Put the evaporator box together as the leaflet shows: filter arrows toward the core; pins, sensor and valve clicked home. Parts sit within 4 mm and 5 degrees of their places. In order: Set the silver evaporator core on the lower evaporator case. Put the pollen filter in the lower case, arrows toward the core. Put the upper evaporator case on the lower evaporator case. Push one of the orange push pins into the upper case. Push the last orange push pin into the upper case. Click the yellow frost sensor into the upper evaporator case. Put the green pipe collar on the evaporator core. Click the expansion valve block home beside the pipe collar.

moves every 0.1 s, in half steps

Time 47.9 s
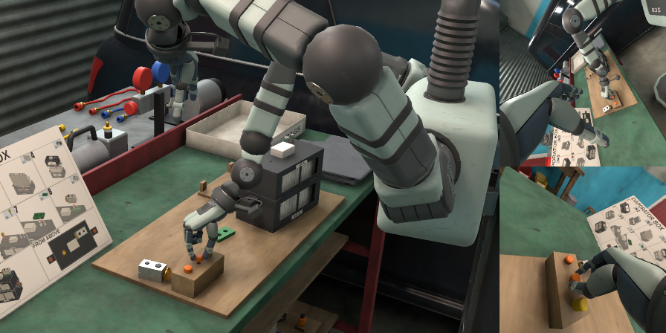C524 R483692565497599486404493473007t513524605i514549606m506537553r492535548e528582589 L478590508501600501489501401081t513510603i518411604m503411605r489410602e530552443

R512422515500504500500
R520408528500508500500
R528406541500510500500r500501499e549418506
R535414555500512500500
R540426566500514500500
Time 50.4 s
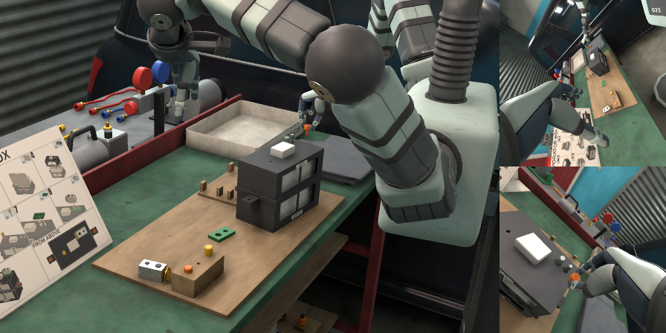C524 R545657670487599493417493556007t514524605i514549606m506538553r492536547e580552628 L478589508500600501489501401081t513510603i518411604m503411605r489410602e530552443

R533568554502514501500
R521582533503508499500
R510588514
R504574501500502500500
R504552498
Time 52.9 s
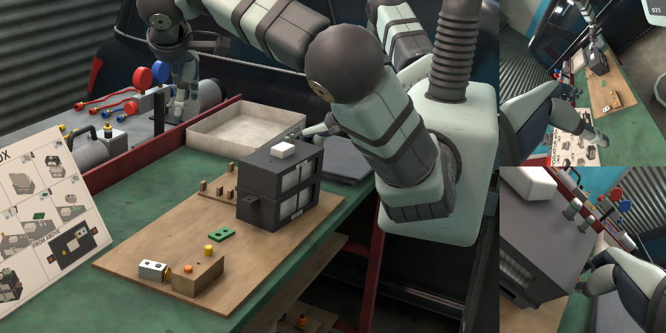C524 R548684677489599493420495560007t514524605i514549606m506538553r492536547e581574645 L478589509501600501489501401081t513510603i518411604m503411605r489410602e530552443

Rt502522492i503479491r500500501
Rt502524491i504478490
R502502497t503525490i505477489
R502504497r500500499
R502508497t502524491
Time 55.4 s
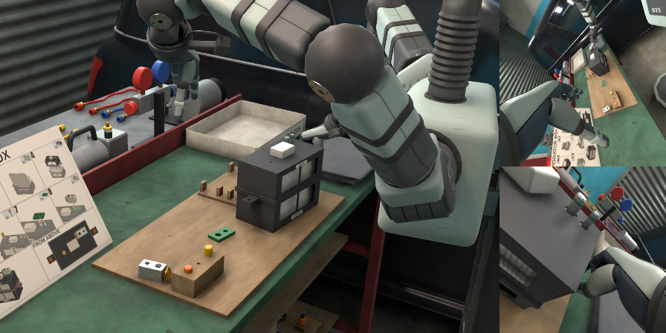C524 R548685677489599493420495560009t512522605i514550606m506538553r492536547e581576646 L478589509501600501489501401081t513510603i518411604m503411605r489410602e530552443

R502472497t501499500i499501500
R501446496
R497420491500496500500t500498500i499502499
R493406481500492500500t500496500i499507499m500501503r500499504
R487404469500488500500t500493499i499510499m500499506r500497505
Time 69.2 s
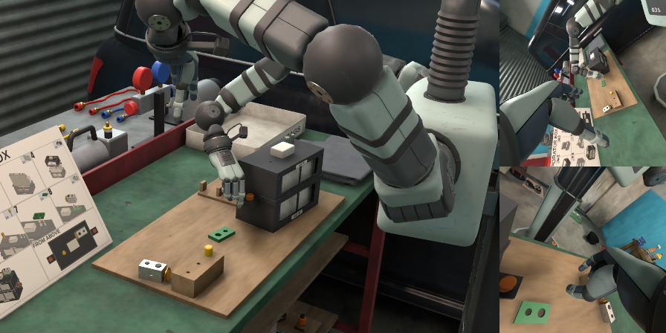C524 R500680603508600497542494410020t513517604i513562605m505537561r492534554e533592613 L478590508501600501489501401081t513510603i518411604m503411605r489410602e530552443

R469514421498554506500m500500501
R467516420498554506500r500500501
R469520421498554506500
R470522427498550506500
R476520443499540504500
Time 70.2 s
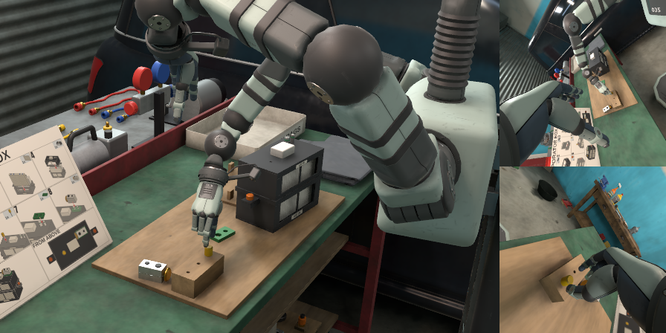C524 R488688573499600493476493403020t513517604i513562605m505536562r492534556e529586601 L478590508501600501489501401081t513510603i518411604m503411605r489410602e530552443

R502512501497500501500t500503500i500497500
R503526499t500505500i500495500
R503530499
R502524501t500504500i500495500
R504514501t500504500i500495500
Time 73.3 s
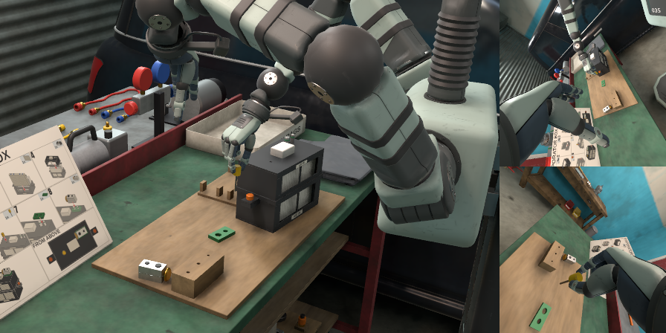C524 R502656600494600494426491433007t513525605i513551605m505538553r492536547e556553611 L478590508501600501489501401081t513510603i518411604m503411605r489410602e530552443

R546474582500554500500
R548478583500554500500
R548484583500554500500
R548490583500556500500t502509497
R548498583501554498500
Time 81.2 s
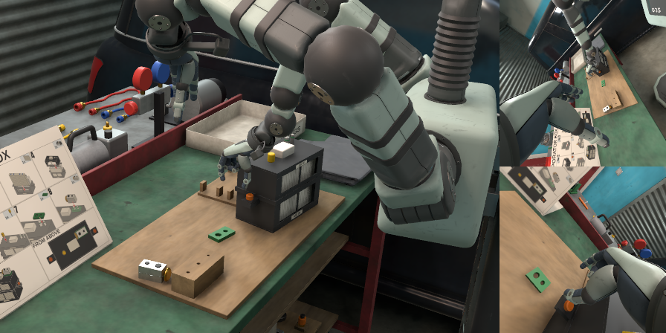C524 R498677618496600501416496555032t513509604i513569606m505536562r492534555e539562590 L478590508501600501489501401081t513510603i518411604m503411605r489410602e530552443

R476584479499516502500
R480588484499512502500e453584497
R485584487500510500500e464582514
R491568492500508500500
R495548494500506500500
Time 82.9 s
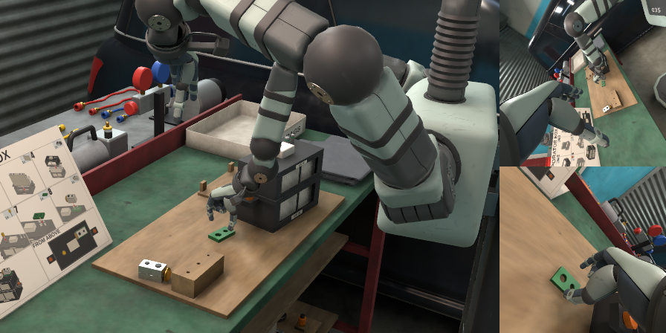C524 R493701614497600501423497564032t513509604i513569606m505537562r492534555e527585589 L478590508501600501489501401081t513510603i518411604m503411605r489410602e530552443

R507528500498502499500t500506501i500496500
R506534502t500505500i500495500
R504530501t500504500i500495500
R502516501t500504500i500494500
R502504501t500504500i500494500
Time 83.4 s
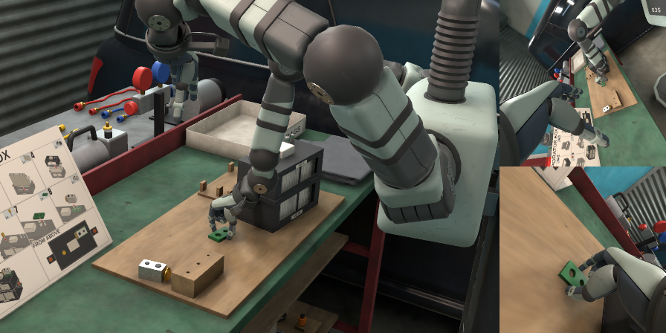C524 R494707614497600501423498564022t513514605i513561606m505536562r492534555e526591590 L478590508501600501489501401081t513510603i518411604m503411605r489410602e530552443

Rt500505500i500494500
Rt500505500i500493500
Rt500503499i500496499
Rt501508498i501493498m500500499r500500499
Rt501513498i502489497m500500497r500500497
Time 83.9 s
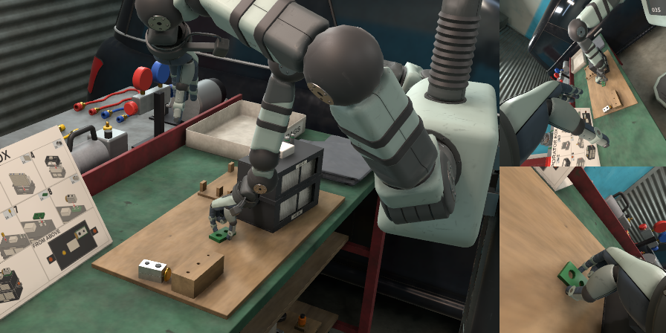C524 R494707614498600500423498564020t513515604i513557605m505537562r492534555e526591590 L478590508501600501489501401081t513510603i518411604m503411605r489410602e530552443

Rt501514497
Rt501514498m500500497
R502502501m500500497r500500498
Ri501489497r500500498
Rm500500497r500500498
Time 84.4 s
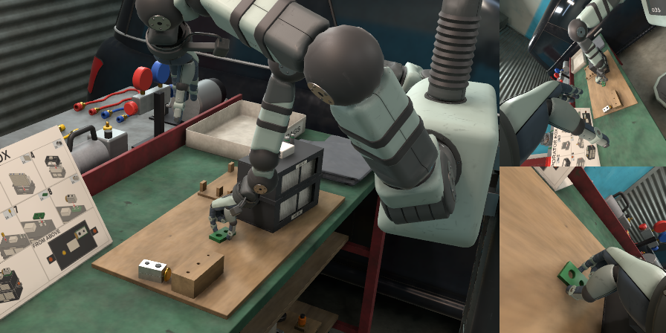C524 R494707613498600500423498564019t513515604i513557605m505537557r492534551e526592590 L478590508501600501489501401081t513510603i518411604m503411605r489410602e530552443

R502498501
R502478501m500500498r500500498
R503450502m500500498
R507420504
R510402507m500501498r500501499
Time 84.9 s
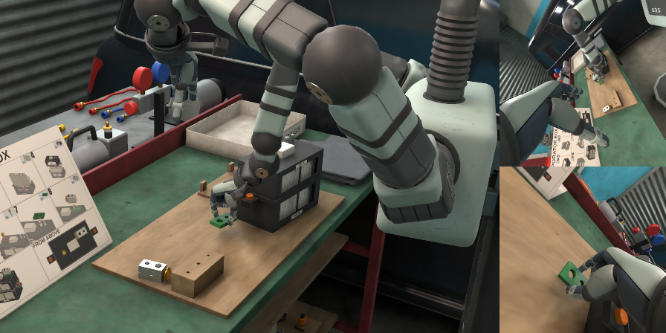C524 R494698614497600501423497564019t513516605i513557605m505537554r492534549e528582590 L478590508501600501489501401081t513510603i518411604m503411605r489410602e530552443

R514394512
R516396518
R523400527
R530402535r500501499
R539412546497498501500
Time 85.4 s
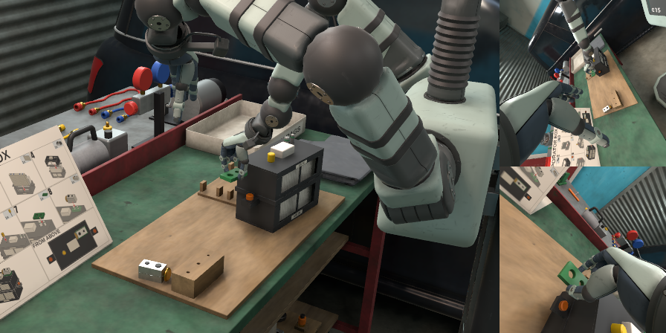C524 R499668621497600501423497564019t513516605i513557605m505538553r492535548e542557592 L478590508501600501489501401081t513510603i518411604m503411605r489410602e530552443

R546424557
R555442569500498500500
R562458576
R566472581500498500500
R566482584498496499500
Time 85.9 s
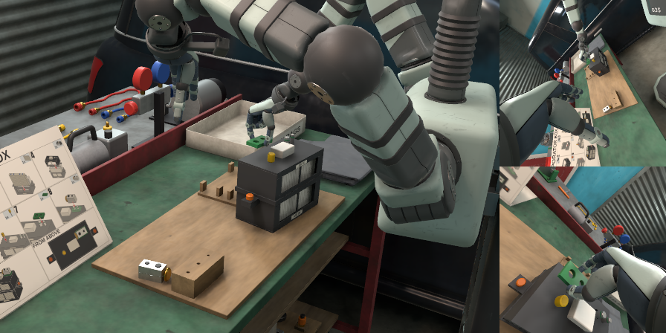C524 R514655641497600500422497562019t513516605i513557605m505538553r492536547e563546606 L478590508501600501489501401081t513510603i518411604m503411605r489410602e530552443

R568492585
R568500585500498500500
R566510581
R562518576501498498500
R549522560
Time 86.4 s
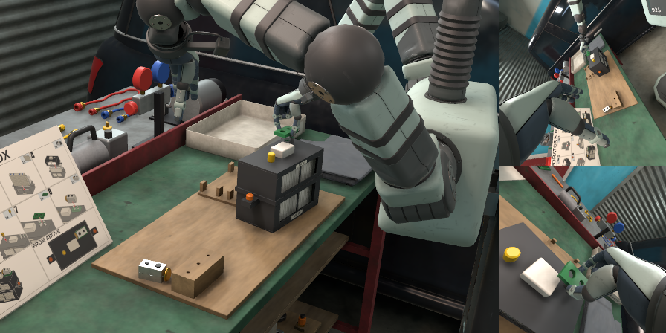C524 R531657663497600500421498561019t513516605i513557605m505538553r492536547e579548623 L478590508501600501489501401081t513510603i518411604m503411605r489410602e529552443

R534520540500498500500
R518510520
hold
hold
hold
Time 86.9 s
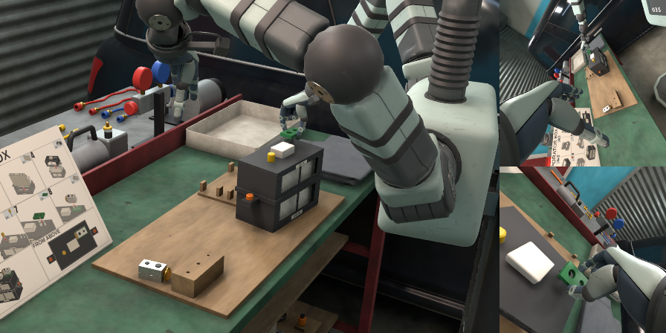C524 R534659667497600500420498560019t513516605i513557605m505538553r492536547e582551628 L478590508501600501489501401081t513510603i518411604m503411605r489410602e529552443

hold
hold
R502500497
hold
R502498497
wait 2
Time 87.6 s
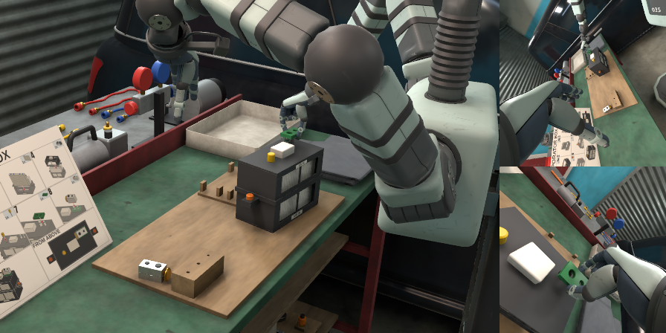C524 R534659666497600500420498560019t513516605i513557605m505538553r492536547e582551628 L478590508501600501489501401081t513510603i518411604m503411605r489410602e529552443

R501498498
R500500500
R499504502503500499500
R497508501
R497510501
R497510501501500498500
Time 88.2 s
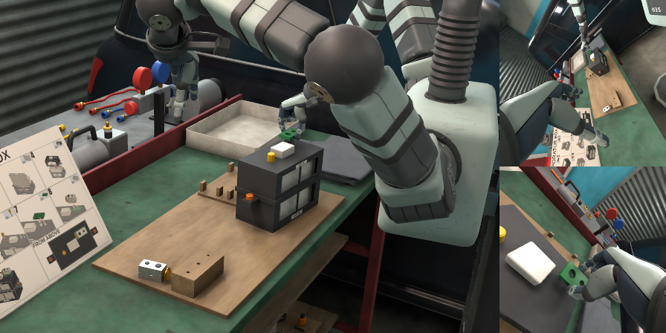C524 R533661667497600501420497560019t513516605i513557605m505538553r492536547e580552629 L478590508501600501489501401081t513510603i518411604m503411605r489410602e529552443

R501498498500500500500
R503496499500500500500
hold
hold
hold
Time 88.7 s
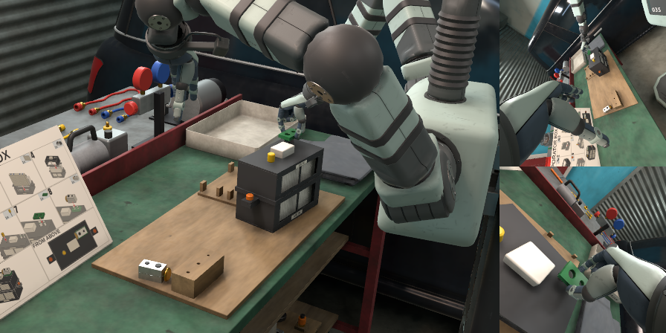C524 R533661667497600501420497560019t512516605i513557605m505538553r492536547e580552628 L478590509501600501489501401081t513510603i518411604m503411605r489410602e529552443

R502498497
R501496498
R500490500
R500484500501500498500t502513498r500501500
R501488498
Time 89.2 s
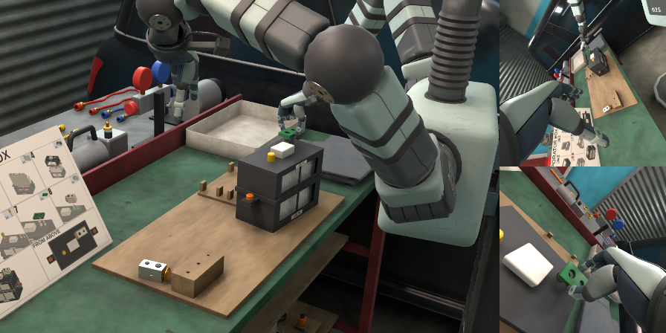C524 R533659667498600502420497560019t513516605i513557605m505538553r492536547e580551627 L478590508501600501489501401081t513510603i518411604m503411605r489410602e529552443

R502494497500500500500
hold
hold
hold
R500502500498498499500
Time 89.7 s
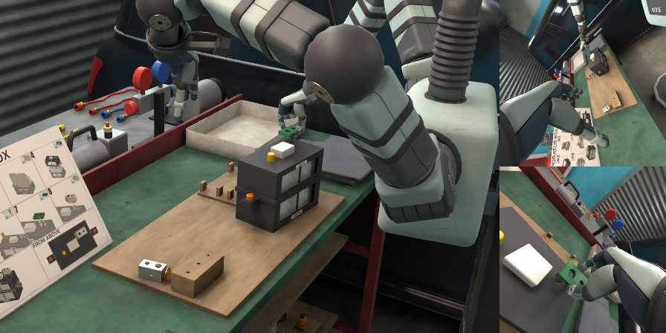C524 R533659667498600502420498560019t513516605i513557605m505538553r492537547e580551627 L478590508501600501489501401081t513510603i518411604m503411605r489410602e529552443

R500506500497496498500
R500508500497496498500
R503508499
R504510498
R502510497
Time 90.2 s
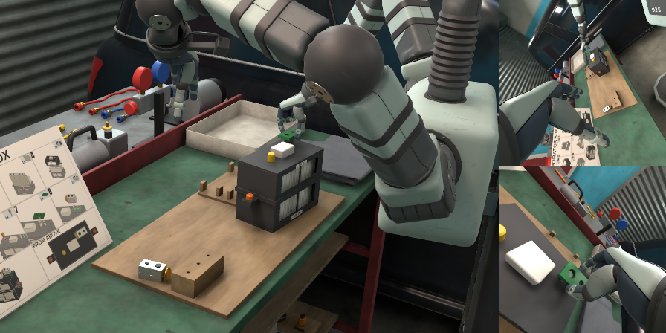C524 R533661667500600500419500558019t513516605i513557605m505538553r492537547e580553629 L478590508501600501489501401081t513510603i518411604m503411605r489410602e529552443

R501510498
R502510501
R503510499
R501510498
R501510498
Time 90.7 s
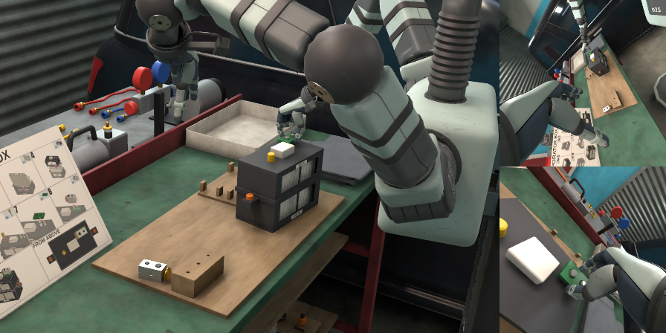C524 R533665667500600500419500558019t513516605i513557605m505538553r492537547e578555630 L478590508501600501489501401081t513510603i518411604m503411605r489410602e529552443

R501510498
R501508498
R503504499
hold
hold
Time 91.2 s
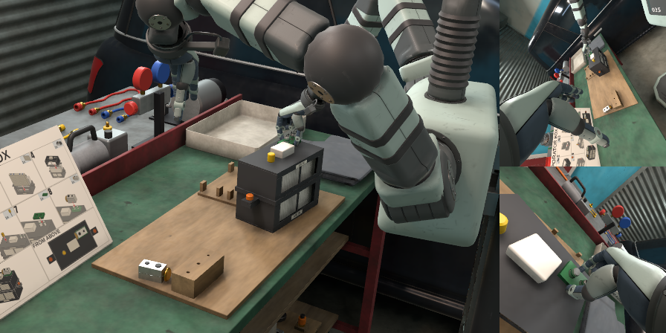C524 R533666667499600500419500558019t514516605i513557605m505538553r492537547e578556632 L478590508501600501489501401081t513510603i518411604m503411605r489410602e530552443

hold
R501500498t500507499i501495499
Rt500499500i500499500
R501500498i500501500
R501496498t500499500
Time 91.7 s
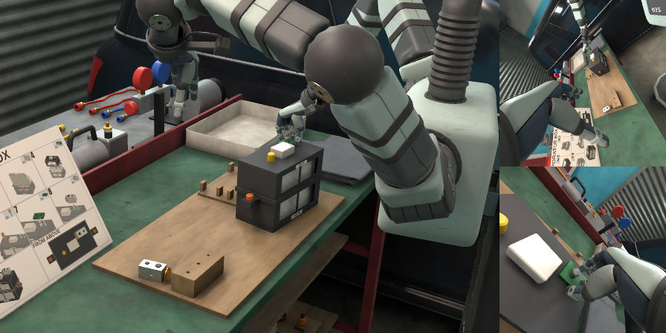C524 R533666667499600500419500558022t513514605i513559605m505538553r492537547e578556632 L478590508501600501489501401081t513510603i518411604m503411605r489410602e530552443

R502478497i500501500
R499458494500498500500t500499500i500501500
R489452480500490500500t500495500i500505500
R477460463500482500500t500494500i500508500m500499504r500499504
R458472440500470500500t500497500m500498506
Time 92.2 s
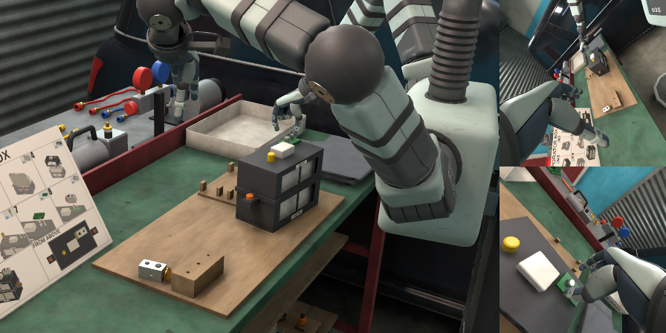C524 R529657662499600500413500550029t513509605i513565605m505537555r492536549e579550626 L478589508501600501489501401081t513510603i518411604m503411605r489410602e530552443

R445482424500460500500t499500500m500499506r500499504
R438494417500454500500m500500505r500499504
R437500414500454500500m500501504r500499504
R439504415500454500500t500501500r500499503
R439508415500454500500
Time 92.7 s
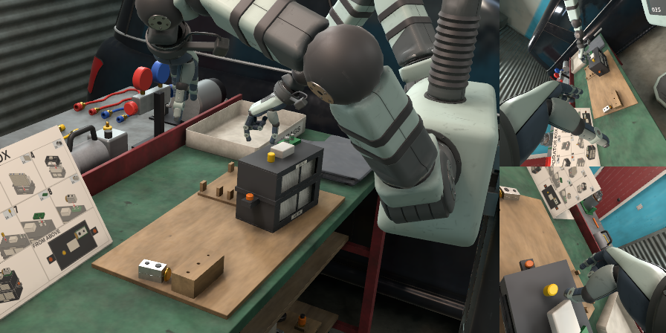C524 R512657639500600500401500510029t513510605i513567605m505537562r492534555e572549621 L478590508501600501489501401081t513510603i518411604m503411605r489410602e529552443

R439510415500456500500
R439512415499456502500
R439516415499454502500
R438518417500454500500
R440522418500456500500
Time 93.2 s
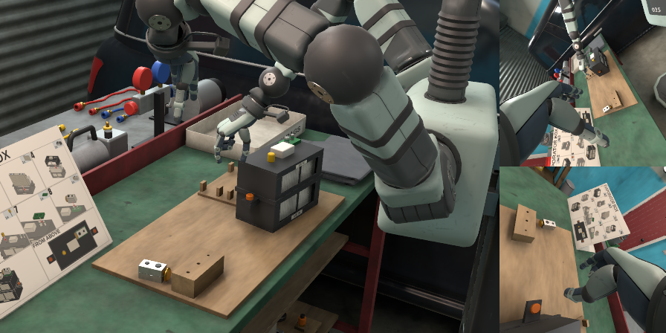C524 R495661616500600500405500468029t513511605i513567605m505537562r492534555e558555617 L478590508501600501489501401081t513510603i518411604m503411605r489410602e530552443

R440524418500456500500
R441528419500456500500
R443532420500458500500
R443536420497458501500
R445540421499458502500
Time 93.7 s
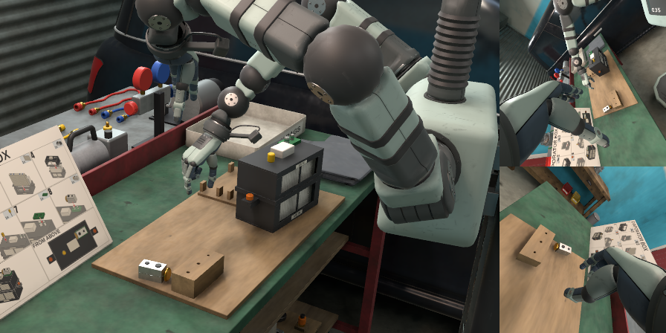C524 R479670594501600499426500433029t513511605i513567605m505537562r492534555e542567610 L478590508501600501489501401081t513510603i518411604m503411605r489410602e530552443

R445544424500460500500
R447548425500460500500
R449554429500462500500
R452558431500464500500
R454560435499466502500
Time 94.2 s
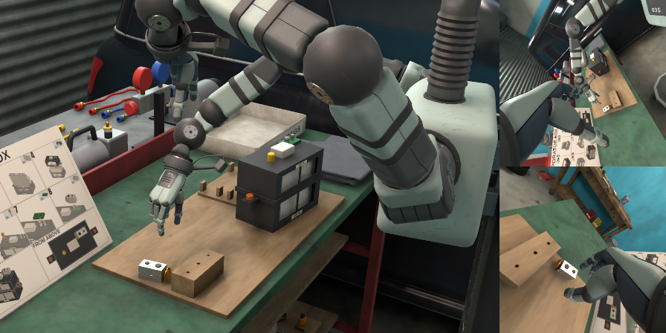C524 R465685574502600499454500411029t513511605i513567605m505537562r492534555e528590601 L478590508501600501489501401081t513510603i518411604m503411605r489410602e530552443

R457560442499468502500
R467552456499476502500
R478538468501484503500
R488518485501492503500
hold
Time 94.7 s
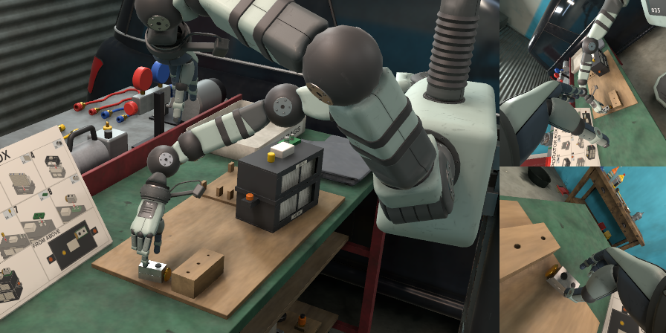C524 R458696565501600499470500405029t513511605i513567605m505537562r492534555e526617594 L478590508501600501489501401081t513510603i518411604m503411605r489410602e530552443

R503498502
R506498502500500500500
hold
hold
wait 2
R506496502
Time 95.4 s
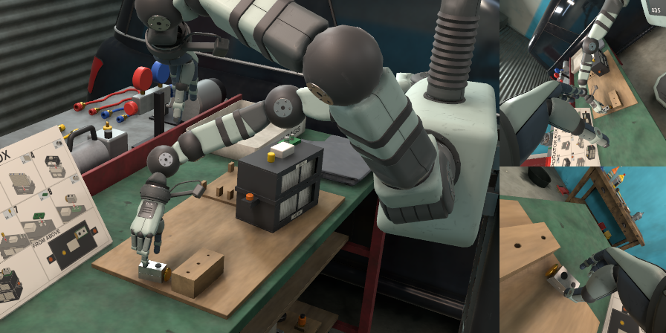C524 R458696565501600499470500405029t513511605i513567605m505537562r492534555e526618594 L478590508501600501489501401081t513510603i518411604m503411605r489410602e530552443

R508496503
hold
hold
R508514503499500502500i500499500
R511528502499502502500t500504500i500495500
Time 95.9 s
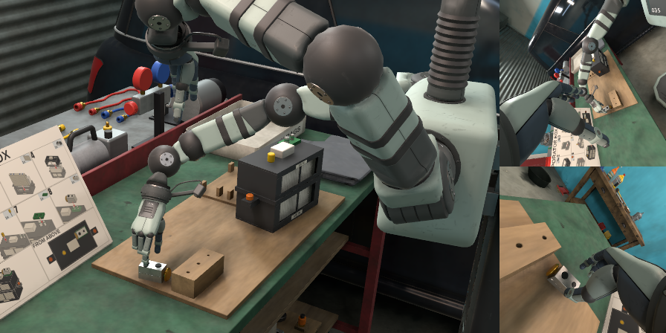C524 R458697566501600499470499405029t513511605i513567605m505537562r492534555e526618594 L478590508501600501489501401081t513510603i518411604m503411605r489410602e530552443

R511534502t500505500
R506530502i500495500
R504518501t500505500i500495500
R504504501t500505500i500495500
Rt500505500i500495500
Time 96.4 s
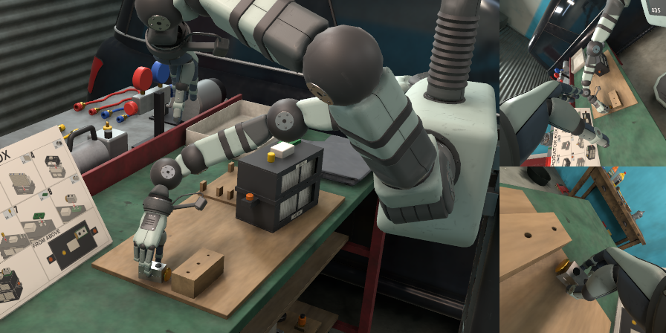C524 R459703566501600499469499405018t513517605i513560605m505537562r492534555e527625593 L478590508501600501489501401081t513510603i518411604m503411605r489410602e530552443

Rt500505500i500495500
Rt500506500i500494500
Rt500504499i500496499
Rt500509497i501491497m500500499r500500499
Rt501514496i502486496m500500497r500500497
Rt501515496i502486496
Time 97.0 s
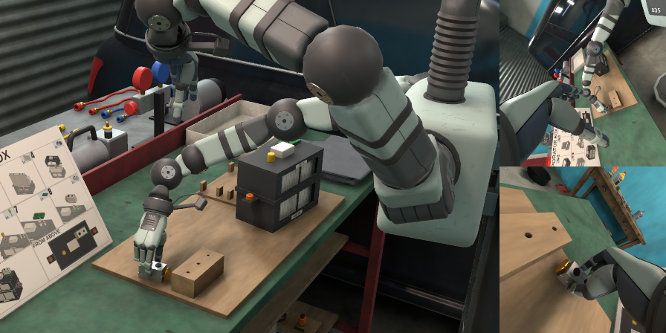C524 R459703566501600499469499405013t513520604i513556605m505537560r492534553e527625594 L478590508501600501489501401081t513510603i518411604m503411605r489410602e530552443

Rt501515496i502486496m500500497
R506492502m500500497r500500498
R512474511501504503500r500500498
R520452521501512503500m500500497r500500498
R532430539500520500500
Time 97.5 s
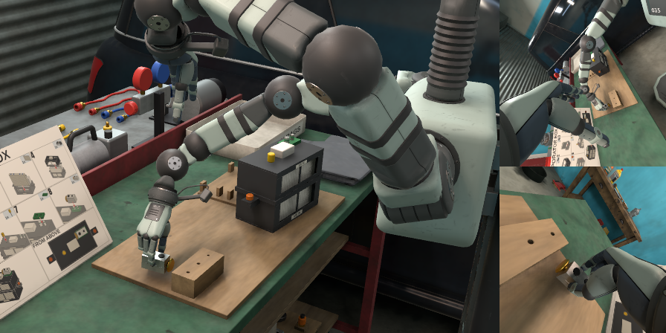C524 R461697569500600499463499407013t513521604i513556605m505537556r492534550e526613596 L478590508501600501489501401081t513510603i518411604m503411605r489410602e530552443

R545420552498528499500m500500498r500500498
R552420562500534500500m500500498
R558428568500536500500
R560434572498538499500m500501498r500501499
R560440575498540499500
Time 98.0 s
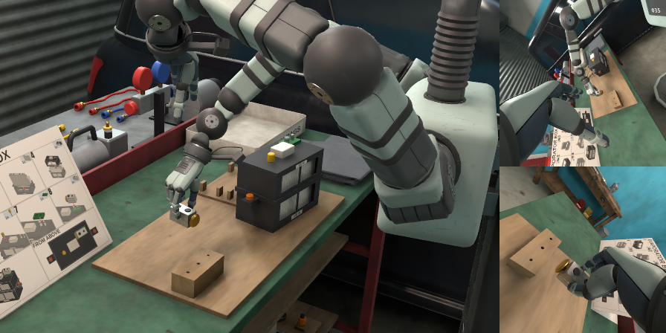C524 R474677587499600499435499424013t513521604i513556605m506538553r492535548e532579603 L478590508501600501489501401081t513510603i518411604m503411605r489410602e530552443

R562446576498540499500
R563452579500542500500r500501499
R563454579501542498500
R564456580501544498500
R564460580500544500500
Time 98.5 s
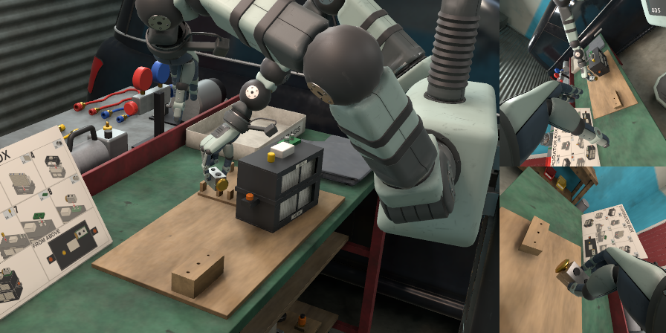C524 R490665608499600499410499456014t513521604i513556605m506538553r492536547e547561611 L478590508501600501489501401081t513510603i518411604m503411605r489410602e530552443

R565462583500544500500
R566464584500546500500
R566466584500546500500e549466506
R565468583500544500500e544472503
R565470583500544500500
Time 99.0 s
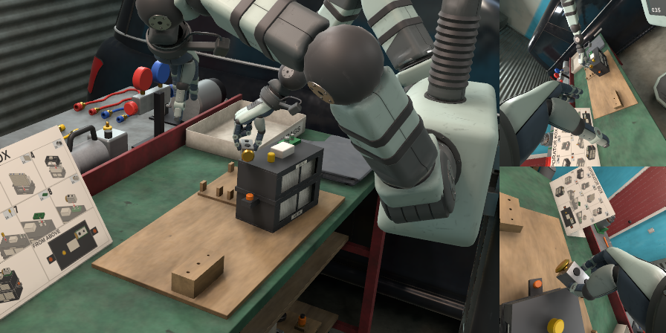C524 R507656631499600499400499496014t513521604i513556605m506538553r492536547e562550615 L478590508501600501489501401081t513510603i518411604m503411605r489410602e530552443

R566472581500546500500
R566474584500546500500
R568480585500548500500
R568488585500548500500
R566498584500546500500
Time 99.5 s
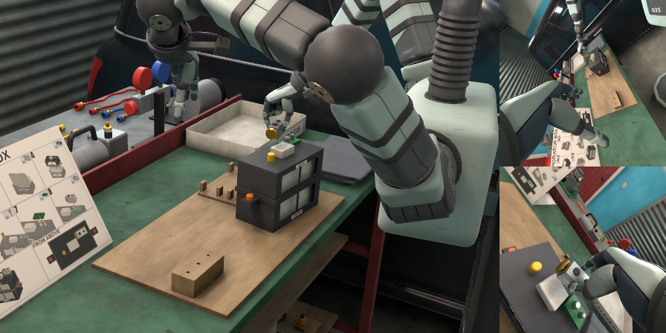C524 R525652654498600500408499539014t513521604i513556605m506538553r492536547e574546617 L478590508501600501489501401081t513510603i518411604m503411605r489410602e530552443

R562506580501544498500
R549512563501534498500
R536514544500524500500
R519510522
R507502504501504498500
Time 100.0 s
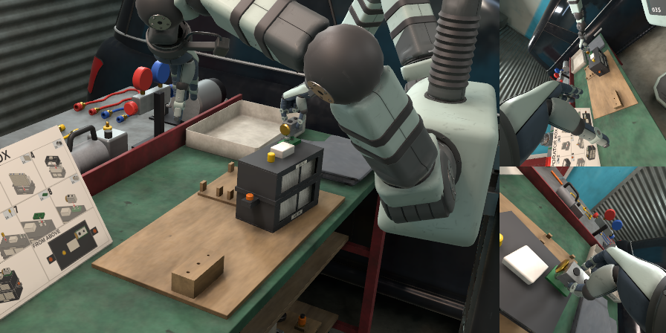C524 R534655667499600500420499560014t513521604i513556605m506538553r492536547e577548622 L478590509501600501489501401081t513510603i518411604m503411605r489410602e529552443

hold
hold
hold
hold
hold
R499500497
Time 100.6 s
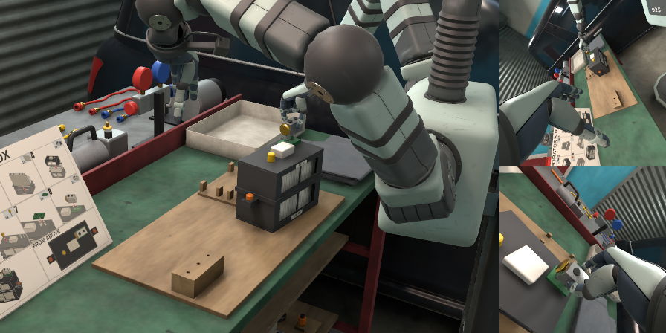C524 R534655667500600500420500560014t513521604i513556605m506538553r492536547e576548622 L478590508501600501489501401081t513510603i518411604m503411605r489410602e530552443

hold
hold
hold
R501498498501500503500
R499502497499500504500
